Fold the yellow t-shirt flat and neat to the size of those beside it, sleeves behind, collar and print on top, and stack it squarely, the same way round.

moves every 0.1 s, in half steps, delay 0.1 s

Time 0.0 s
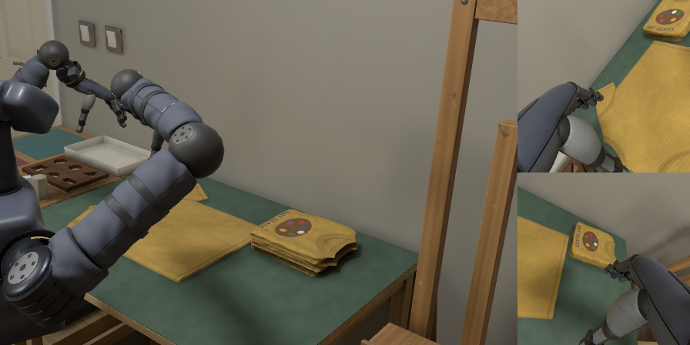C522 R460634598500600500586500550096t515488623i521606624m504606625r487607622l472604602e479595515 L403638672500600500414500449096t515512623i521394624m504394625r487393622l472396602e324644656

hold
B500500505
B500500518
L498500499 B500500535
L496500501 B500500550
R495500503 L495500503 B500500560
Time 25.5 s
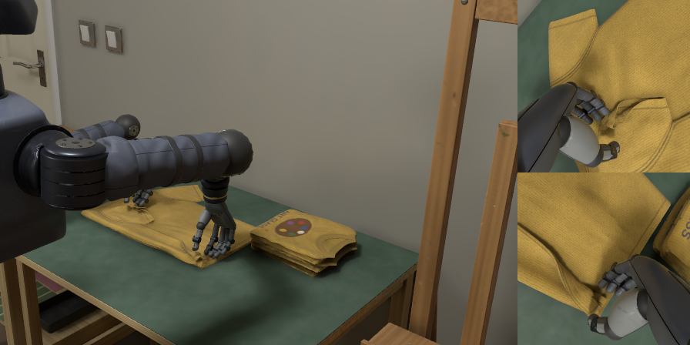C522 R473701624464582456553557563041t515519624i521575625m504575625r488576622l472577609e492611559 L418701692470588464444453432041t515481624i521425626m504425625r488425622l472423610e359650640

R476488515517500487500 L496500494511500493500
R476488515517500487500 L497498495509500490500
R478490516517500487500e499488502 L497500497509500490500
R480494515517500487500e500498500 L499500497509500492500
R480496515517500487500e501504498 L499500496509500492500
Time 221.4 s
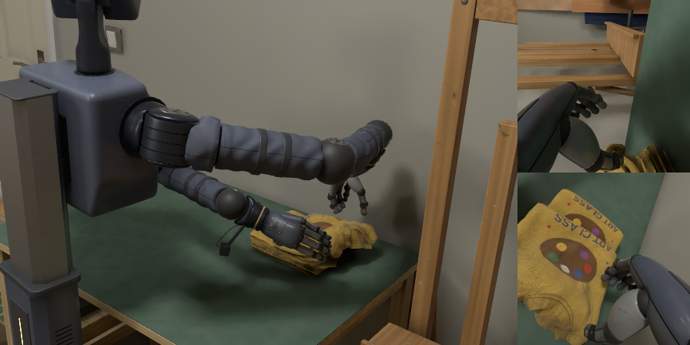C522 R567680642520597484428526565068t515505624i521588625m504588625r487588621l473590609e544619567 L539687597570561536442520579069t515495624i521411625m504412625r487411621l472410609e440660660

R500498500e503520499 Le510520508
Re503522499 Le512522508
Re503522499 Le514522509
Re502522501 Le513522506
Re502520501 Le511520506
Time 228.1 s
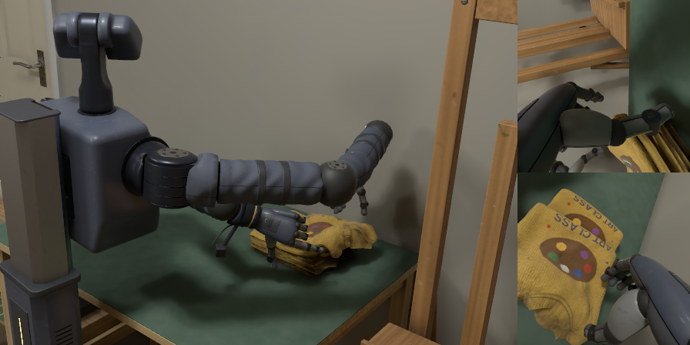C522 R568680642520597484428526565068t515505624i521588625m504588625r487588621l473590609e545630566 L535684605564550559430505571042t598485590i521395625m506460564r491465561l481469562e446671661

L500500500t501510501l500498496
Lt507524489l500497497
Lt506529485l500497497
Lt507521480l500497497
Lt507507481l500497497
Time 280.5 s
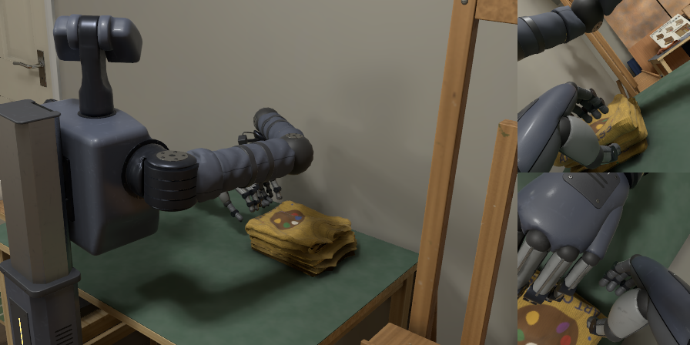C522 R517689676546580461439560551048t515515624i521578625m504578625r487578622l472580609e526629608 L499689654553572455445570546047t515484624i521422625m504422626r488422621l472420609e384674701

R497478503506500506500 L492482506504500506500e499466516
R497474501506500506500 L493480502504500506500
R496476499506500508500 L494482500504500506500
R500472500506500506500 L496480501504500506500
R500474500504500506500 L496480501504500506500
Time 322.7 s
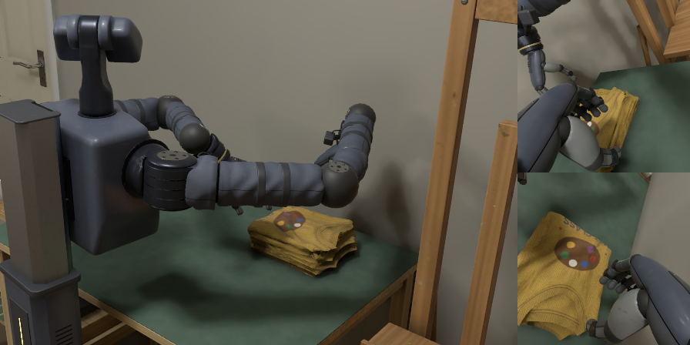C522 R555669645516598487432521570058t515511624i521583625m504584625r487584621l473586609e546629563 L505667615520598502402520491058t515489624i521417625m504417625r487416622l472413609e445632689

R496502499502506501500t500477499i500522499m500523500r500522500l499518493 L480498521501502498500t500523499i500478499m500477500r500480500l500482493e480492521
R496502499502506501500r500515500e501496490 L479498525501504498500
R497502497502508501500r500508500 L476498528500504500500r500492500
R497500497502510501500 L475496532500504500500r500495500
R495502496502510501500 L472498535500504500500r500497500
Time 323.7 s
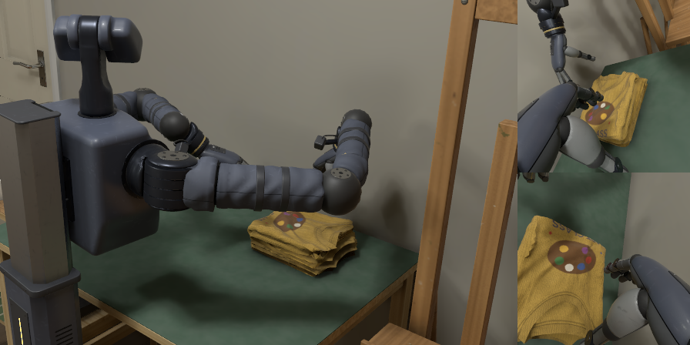C522 R553671644512599490445515582096t515488623i522605624m504607625r487607622l472604602e546630555 L490666633521598501402521499096t515512623i521395624m504394625r487393622l472396602e422632707

R492508497504514501500 L467498550500506500500e424490534
R492508497503514503500 L468500551500504500500
R493506496503514503500 L468500551500504500500
R495506496504514501500 L470500553
R493510496506514502500 L471500556500502500500
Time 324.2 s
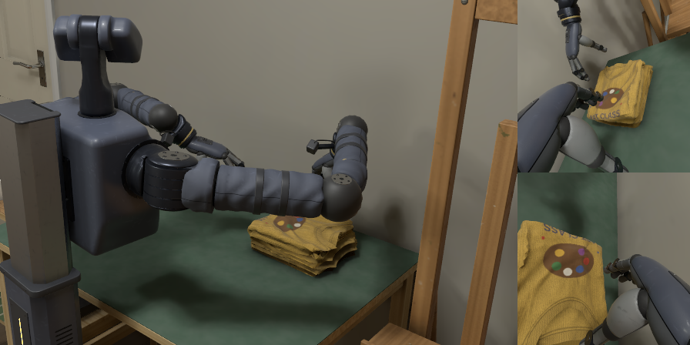C522 R551673644509599492456512589096t515488623i522605624m504607625r487607622l472604602e546631550 L481666647521598500402521503096t515512623i521395624m504394625r487393622l472396602e399631714

R491510497506516502500 L471502556
R492510497504518501500 L473502556500502500500
R491512497503518503500 L475502555
R491514495503518503500 L477502556500502500500
R489516496503520503500 L479502556
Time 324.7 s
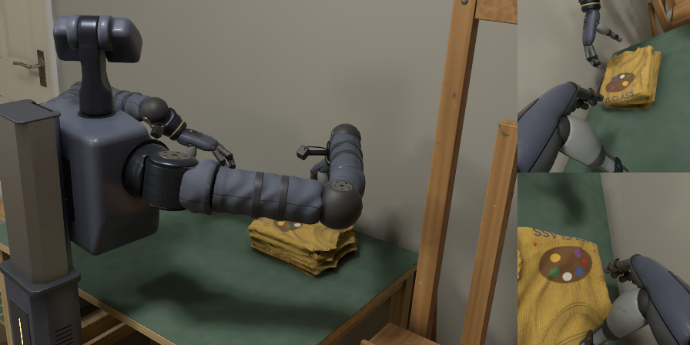C522 R548677643506600495474507596096t515488623i522605624m504607625r487607622l472604602e545633545 L473666664522598499403522505096t515512623i521395624m504394625r487393622l472396602e377631716

R489518496504520501500 L480502554
R489518496504520501500 L483502551500502500500
R489520496503520503500 L484504549e453490489
R489522496503520503500 L486504548e461488489
R491520497503518503500e498498487 L487504544499502502500
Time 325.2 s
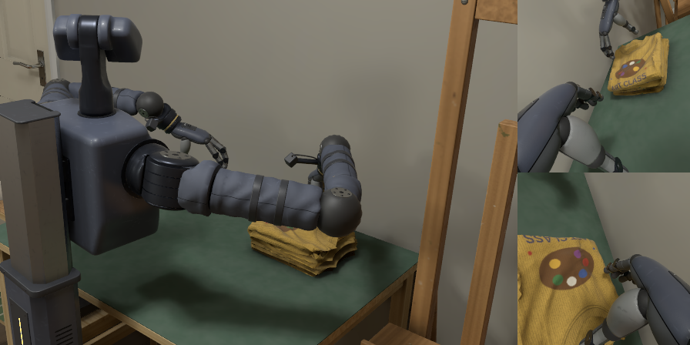C522 R545682642502600497492503600096t515488623i522605624m504607625r487607622l472604602e545635540 L469667678521598499403521506096t515512623i521395624m504394625r487393622l472396602e362629713

R492520497503518503500e497500489 L489504541
R494518498504520501500 L490502537
R494520498504518501500 L491504533
R498516499502512501500 L495502528
R500516500502506501500 L494502523500502500500
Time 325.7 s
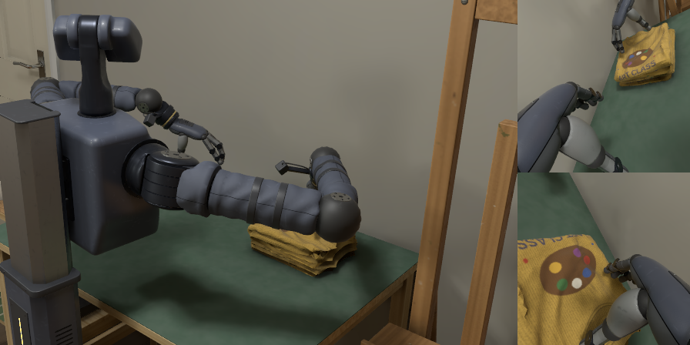C522 R544687641501600499507500600096t515488623i522605624m504607625r487607622l472604602e544636538 L466668687521598498402521507096t515512623i521395624m504394625r487393622l472396602e356628711

R500516500 L496502513
R500516500500502500500
R500514500
R500514500
R500514500
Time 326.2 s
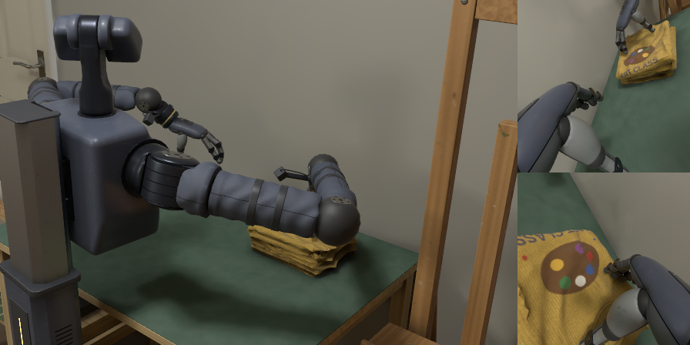C522 R544691642500600500508500600096t515488623i522605624m504607625r487607622l472604602e544637538 L466668688521598498403521508096t515512623i521395624m504394625r487393622l472396602e354628711

R500514500
R500512500
R500510500
R500508500
R500508500
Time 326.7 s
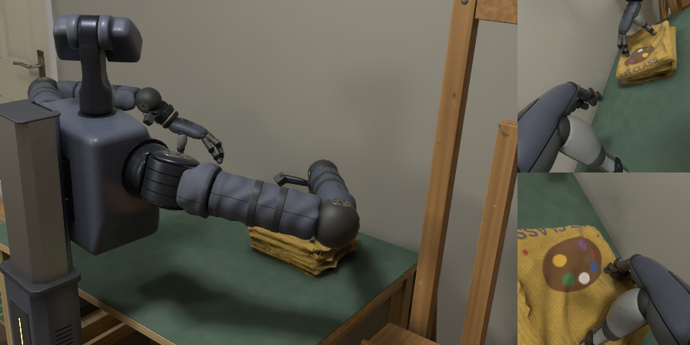C522 R544694642500600500508500600096t515488623i522605624m504607625r487607622l472604602e544638538 L466668688521598498403521508096t515512623i521395624m504394625r487393622l472396602e354628711

R498508499
R498508499
Rm500499500
Rt501500500
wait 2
Ri499501500
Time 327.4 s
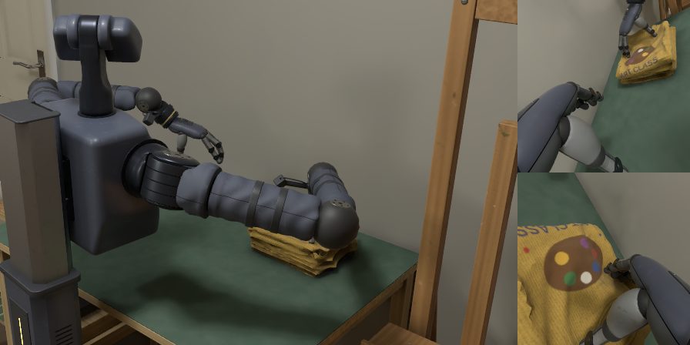C522 R544695642500600500508500600096t515487623i521606624m504606625r487607622l472604602e544639538 L466668688521598498403521508096t515512623i521395624m504394625r487393622l472396602e354628711

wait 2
Ri500499500
Rt501501500
hold
R501504498502500501500
R501506498504500501500i500499500
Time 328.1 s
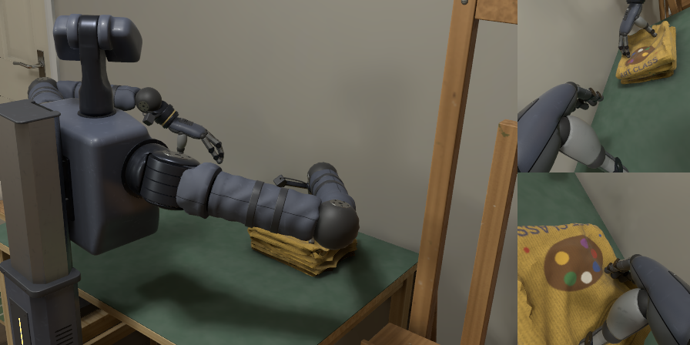C522 R544696642500600501508499600096t515488623i521606624m504606625r487607622l472604602e543639537 L466668688521598498403521508096t515512623i521395624m504394625r487393622l472396602e354628711

R500504500504500499500
R500502500504500499500
Rt501501500
R500504500502502501500i501499500
R500504500502504501500t501502500i501497501
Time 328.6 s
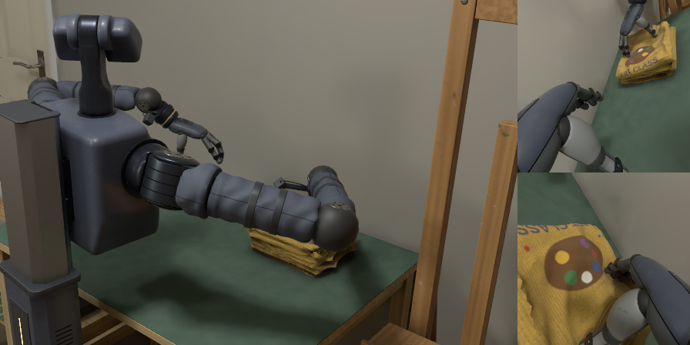C522 R544696642500600504509496600096t515488622i521605624m504606625r487607622l472604602e543640536 L466668688521598498403521508096t515512623i521395624m504394625r487393622l472396602e354628711

R501502498500504500500t501502500i500498501
R501500496500504500500t501503501i500500501
R499500497500504500500i500501500
R499502497500504500500i500501500
R499502496500504500500
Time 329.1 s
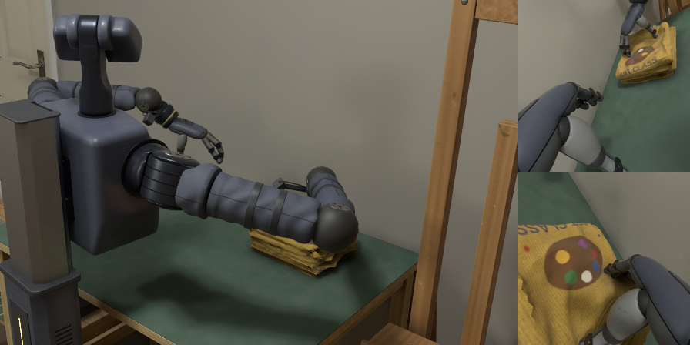C522 R544696641501600504512496599096t515490623i521604625m504606625r487607622l472604602e543640535 L466668688521598498403521508096t515512623i521395624m504394625r487393622l472396602e354628711

R499502496500504500500
R499500496500504500500i500502499
R500500494499504502500
R500502494500504500500t502501500
R500502494500504500500i499502499
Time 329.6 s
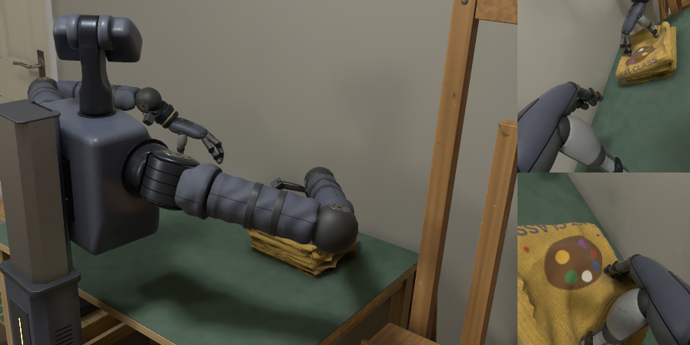C522 R544696639501600504516496599096t516492623i521604625m504606625r487607622l472604602e543640534 L466668688521598498403521508096t515512623i521395624m504394625r487393622l472396602e354628711

R500502494500504500500i499503499
R500500494500504500500i500504499
R501500492500504500500
R501502492500504500500i500502499
R499502491500504500500t500499500
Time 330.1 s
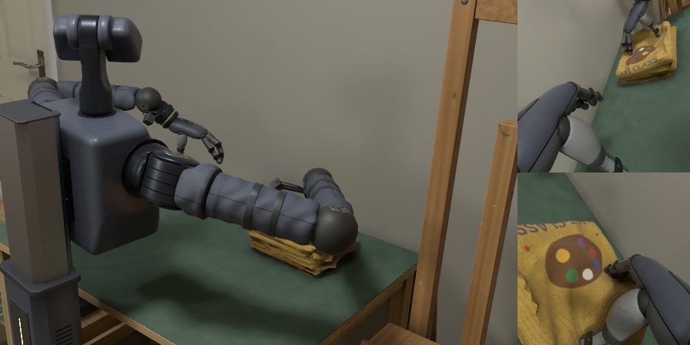C522 R544696638501600504519496598096t517493623i521606624m504606625r487607622l472604602e542639532 L466668688521598498403521508096t515512623i521395624m504394625r487393622l472396602e354628711

R499500491500504500500
R500500494500504500500
hold
R501502498
Ri501503499
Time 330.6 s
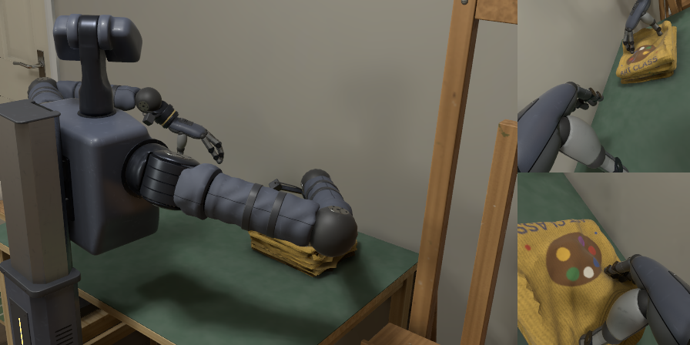C522 R544696636501600504522496598096t516493624i521605624m504606625r487607622l472604602e542639531 L466668688521598498403521508096t515512623i521395624m504394625r487393622l472396602e354628711

hold
Rt499499500i501503499
hold
Ri500499500
Ri500498501
Rt500500499
hold
Ri499498501
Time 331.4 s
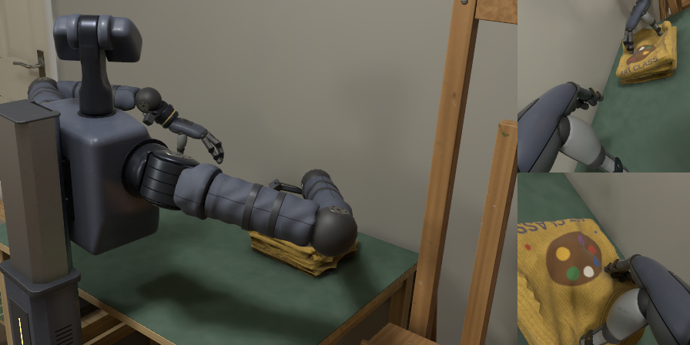C522 R544696636501600504522496598096t516493623i521607624m504606625r487607622l472604602e542639531 L466668688521598498403521508096t515512623i521395624m504394625r487393622l472396602e354628711

Rt500499500
Rt500500501
hold
Rt501500500
Rt500499499
hold
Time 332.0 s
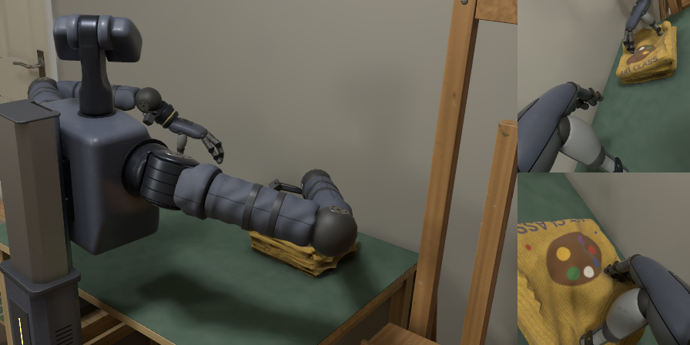C522 R544696636501600504522496598096t516493624i521605625m504606625r487607622l472604602e542639531 L466668688521598498403521508096t515512623i521395624m504394625r487393622l472396602e354628711

Ri501501500
hold
Rt500500501
hold
hold
Rt500500499
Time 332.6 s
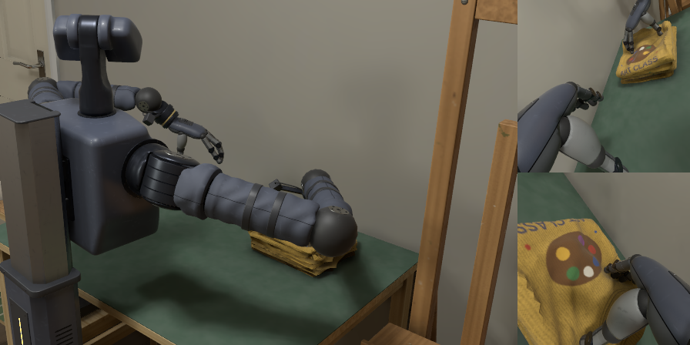C522 R544696636501600504522496598096t516493624i521606624m504606625r487607622l472604602e542639531 L466668688521598498403521508096t515512623i521395624m504394625r487393622l472396602e354628711

hold
hold
Rt500499500
Rm499500500
Ri499499500
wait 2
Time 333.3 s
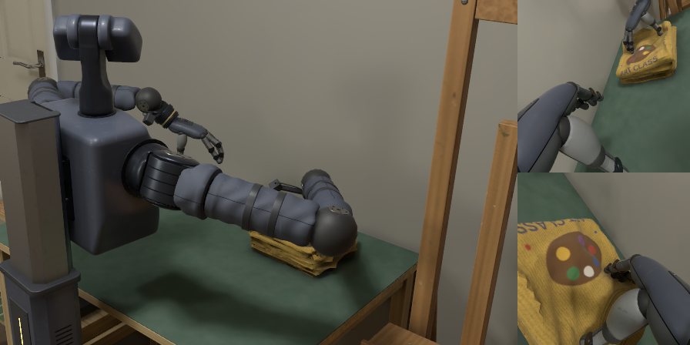C522 R544696636501600504522496598096t516492623i521606624m504607625r487607622l472604602e542639531 L466668688521598498403521508096t515512623i521395624m504394625r487393622l472396602e354628711

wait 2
Rt501499500i501500500m501500500
hold
Ri501499500
R500500500i500498500
R500498500i500497501
R500496500i500496501
R500494500i500494502
R500492500i499494502
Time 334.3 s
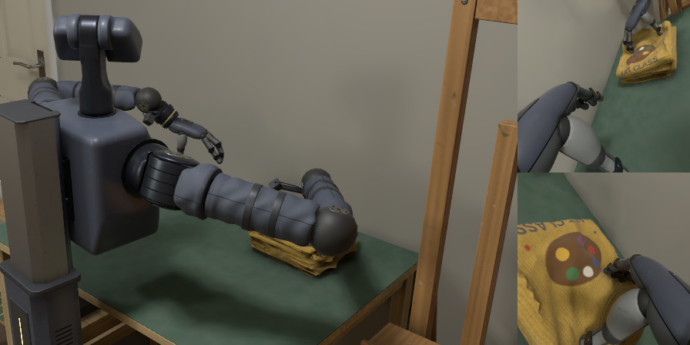C522 R544695636501600504522496598096t516492623i521602625m504607625r487607622l472604602e542639531 L466668688521598498403521508096t515512623i521395624m504394625r487393622l472396602e354628711

R501490498t499500500i499494502
R501490498t499498500i499495501
R500488500t499496500i500499500
R500486500i501507499
R500484500i501509498
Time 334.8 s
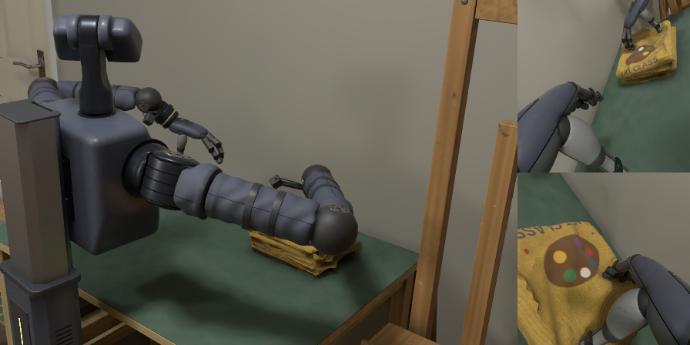C522 R544692636501600504522496597096t515488623i521599626m504607625r487607622l472604602e542638531 L466668688521598498403521508096t515512623i521395624m504394625r487393622l472396602e354628711

R500482500
R499480502i500503499
R500480500
R498480499
R498478499
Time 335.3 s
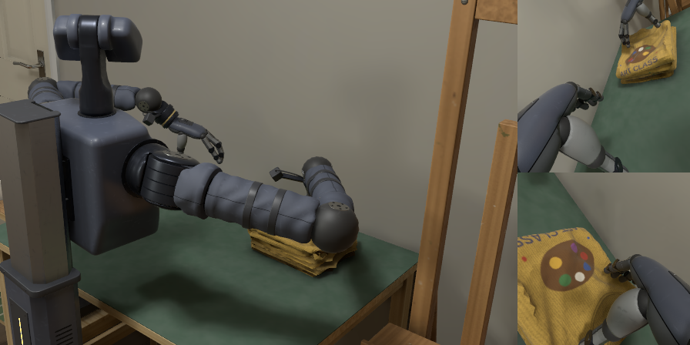C522 R544687636501600504522496597096t515488623i521606624m504607625r487607622l472604602e542636530 L466668688521598498403521508096t515512623i521395624m504394625r487393622l472396602e354628711

R498476499500498500500
R499472497500496500500e501484496
R497470495
R496468492500498500500
R495468490500496500500
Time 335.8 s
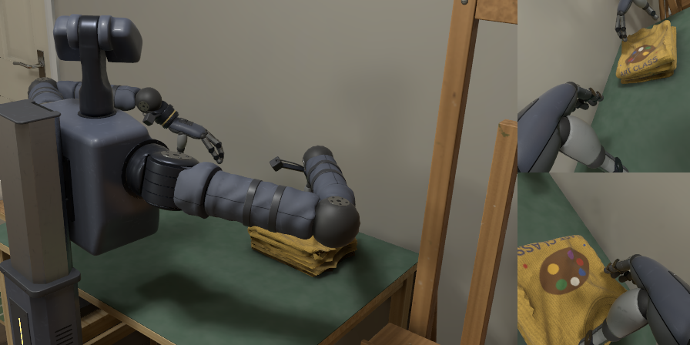C522 R543679635501600504520496598096t515488623i521606624m504607625r487607622l472604602e542633529 L466668688521598498403521508096t515512623i521395624m504394625r487393622l472396602e354628711

R495466490
R495466490499498502500
R495468490497496501500
R495470490
R494472487498496499500
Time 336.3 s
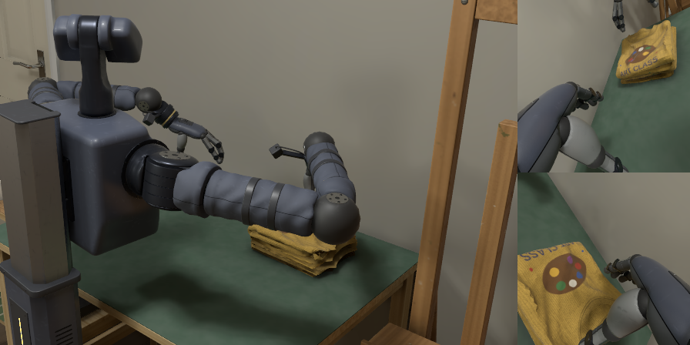C522 R541670632500600503517497599096t515488623i521606624m504607625r487607622l472604602e542630527 L466668688521598498403521508096t515512623i521395624m504394625r487393622l472396602e354628711

R494472485498496499500
R494472485497496501500
R494474485
R495474484498496499500
R495476484
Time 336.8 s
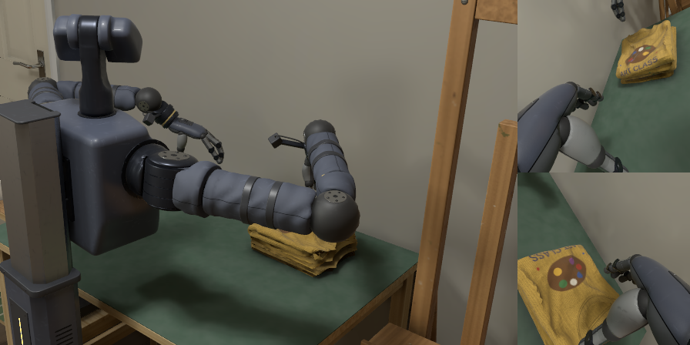C522 R540663628500600502513498599096t515488623i521606624m504607625r487607622l472604602e541628524 L466668688521598498403521508096t515512623i521395624m504394625r487393622l472396602e354628711

R493478483497498501500
R494480485499498502500
R494482485500496500500
R496484486
R496486488497498501500
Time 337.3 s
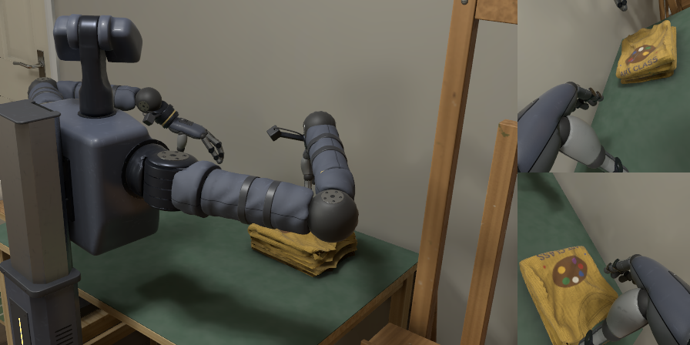C522 R539658624500600501511499599096t515488623i521606624m504607625r487607622l472604602e539626521 L466668688521598498403521508096t515512623i521395624m504394625r487393622l472396602e354628711

R497488491
R498490493
hold
hold
hold
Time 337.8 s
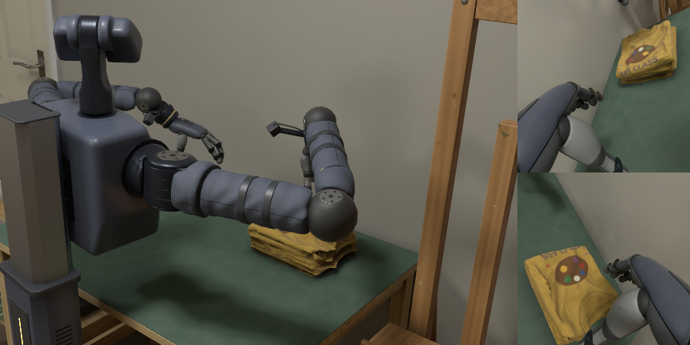C522 R538656622499600500510500599096t515488623i521606624m504607625r487607622l472604602e539626521 L466668688521598498403521508096t515512623i521395624m504394625r487393622l472396602e354628711

hold
hold
hold
hold
hold
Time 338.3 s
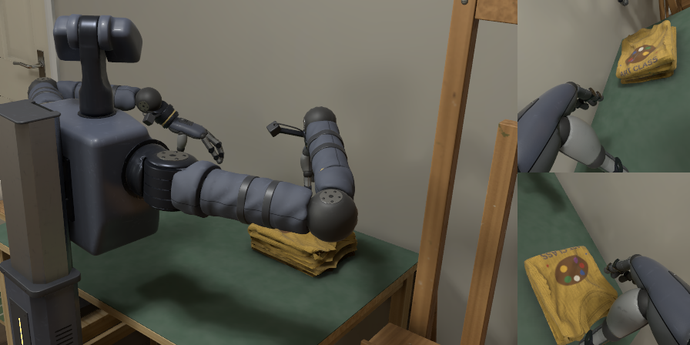C522 R538656622499600500510500599096t515488623i521606624m504607625r487607622l472604602e539626521 L466668688521598498403521508096t515512623i521395624m504394625r487393622l472396602e354628711

hold
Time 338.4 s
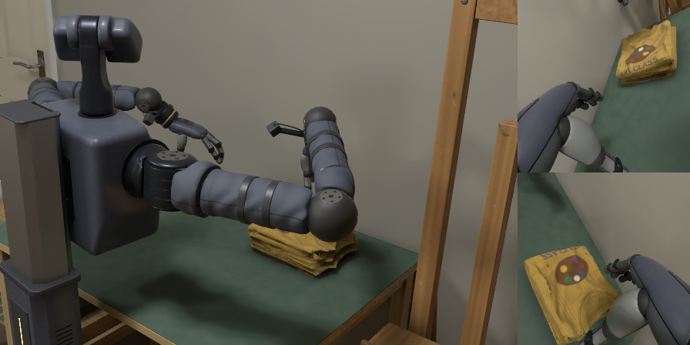C522 R538656622499600500510500599096t515488623i521606624m504607625r487607622l472604602e539626521 L466668688521598498403521508096t515512623i521395624m504394625r487393622l472396602e354628711

hold
hold
hold
hold
hold
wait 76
done
